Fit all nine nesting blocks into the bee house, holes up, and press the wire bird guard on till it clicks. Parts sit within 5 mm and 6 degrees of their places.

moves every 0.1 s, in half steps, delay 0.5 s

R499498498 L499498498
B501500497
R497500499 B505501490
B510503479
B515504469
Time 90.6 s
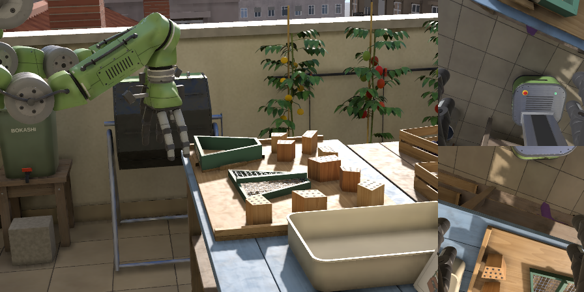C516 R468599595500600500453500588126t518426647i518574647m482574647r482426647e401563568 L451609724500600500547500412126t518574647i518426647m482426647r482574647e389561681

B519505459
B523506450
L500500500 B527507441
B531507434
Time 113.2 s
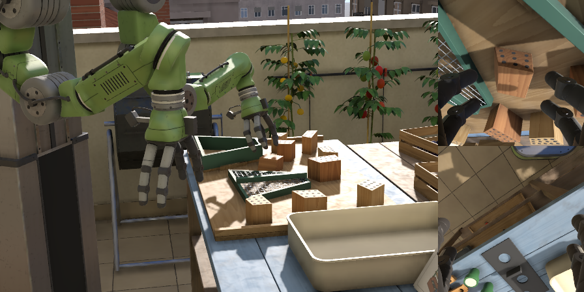C516 R477599524500600500542500591126t518426647i518574647m482574647r482426647e415562561 L533635717527590467549516585072t518544646i518456646m482456646r482543646e468588678

L499504498
L499510496
L505520492
L507526488501498502500
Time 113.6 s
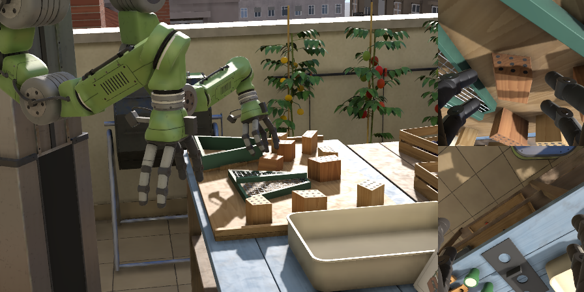C516 R477599524500600500542500591126t518426647i518574647m482574647r482426647e415562561 L533637717527590466552515584072t518544646i518456646m482456646r482543646e468589678

L508532487
L508530487
L503522491
L501512494
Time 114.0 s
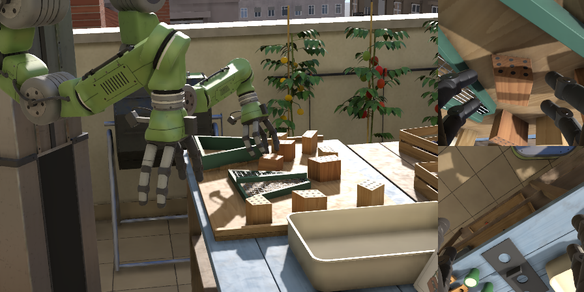C516 R477599524500600500542500591126t518426647i518574647m482574647r482426647e415562561 L533639716527590466552516584072t518544646i518456646m482456646r482543646e468589677

hold
L498504497
hold
Lt500501501
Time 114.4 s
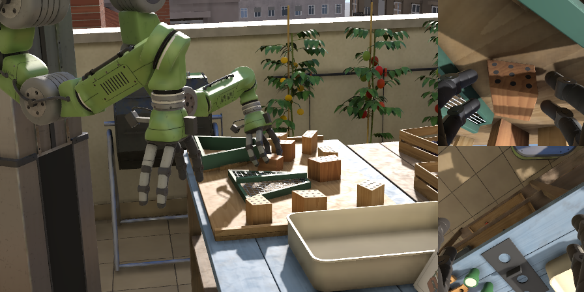C516 R477599524500600500542500591126t518426647i518574647m482574647r482426647e415562561 L535646714527590467551516584072t518544646i518456646m482456646r482543646e468590676

Lt500497501i500503500m500503500r500497500
Lt500495500i500505500m500505500r500495500
Lt500495500i500505500m500505500r500495500
Lt500495500i500505500m500505500r500495500
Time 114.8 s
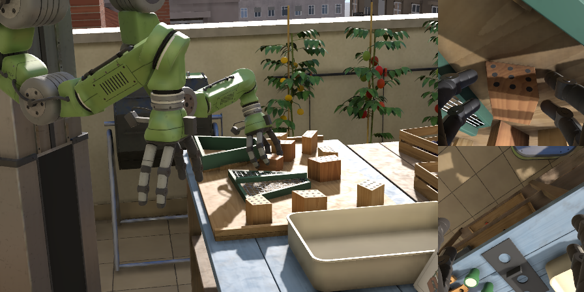C516 R477599524500600500542500591126t518426647i518574647m482574647r482426647e415562561 L535646714527591468551515585072t518543646i518456646m482456646r482543646e468590676

L498502497t500495500i500505500m500505500r500495500
Lt500495500i500505500m500505500r500495500
Lt500495500i500505500m500505500r500495500
Lt500495500i500505500m500505500r500495500
Lt500495500i500505500m500505500r500495500
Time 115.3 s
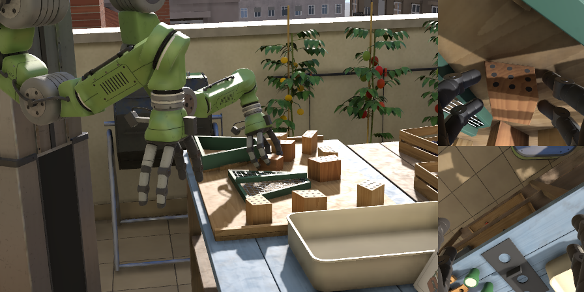C516 R477599524500600500542500591126t518426647i518574647m482574647r482426647e415562561 L535646714527591468551515585064t518540646i518461647m482461646r482539646e468590676

Lt500495500i500505500m500505500r500495500
Lt500495500i500499500m500505500r500501500
Lt501500500i500501500m500501500r500499500
Lt500494499i500511498m500510498r500489498
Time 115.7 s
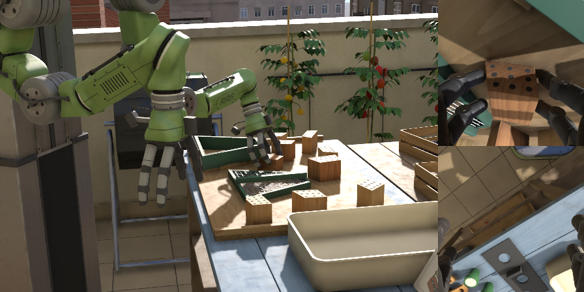C516 R477599524500600500542500591126t518426647i518574647m482574647r482426647e415562561 L535646714527591468551515584054t518535646i518466647m482467646r482533647e468590676

Lt500487497i500522495m500519495r500479495
Lt500481495i500528492m500526492r500473492
Li500526492
Lm500524492
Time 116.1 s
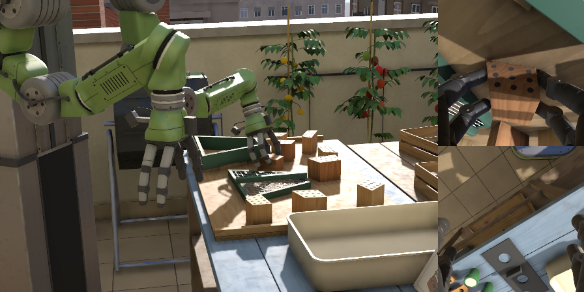C516 R477599524500600500542500591126t518426647i518574647m482574647r482426647e415562561 L535646714527591467551515584051t518533647i518466647m482470647r482532647e468590676

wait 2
L496492498
L496480498
L499458498
L500444500504502502500
L497450499510506505500
L497468499518512510500
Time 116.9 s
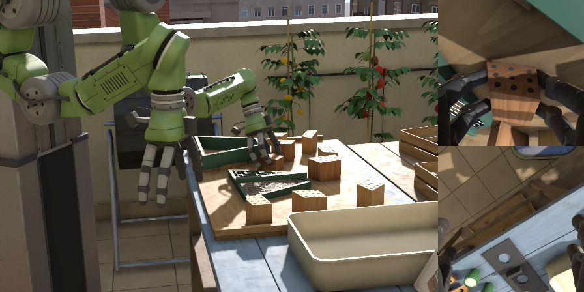C516 R477599524500600500542500591126t518426647i518574647m482574647r482426647e415562561 L535646714527590467551516584047t518532646i518469647m482472646r482530647e468590676

L499484498529516515500
L499494496536520519500
L499498496540524522500
L499498496543524522500
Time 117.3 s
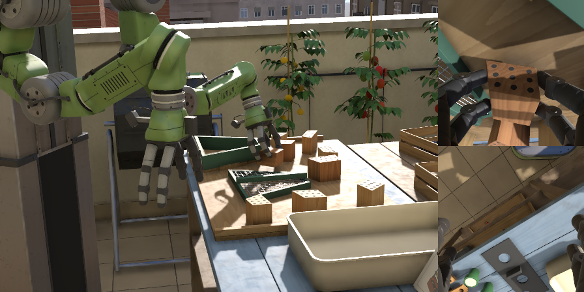C516 R477599524500600500542500591126t518426647i518574647m482574647r482426647e415562561 L535638714526592469552514584047t518532646i518469647m482472646r482530647e469589676

L498496497543524522500
L498498497543524522500
L498500497543524522500
L498500497545524521500
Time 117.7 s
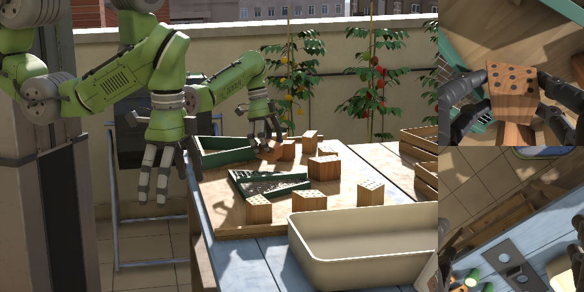C516 R477599524500600500542500591126t518426647i518574647m482574647r482426647e415562561 L535635714511599488561503579047t518532646i518469647m482472646r482530647e471589672

L496500498546524523500
L496500498546524523500
L496500498543524522500
L496500498543524522500
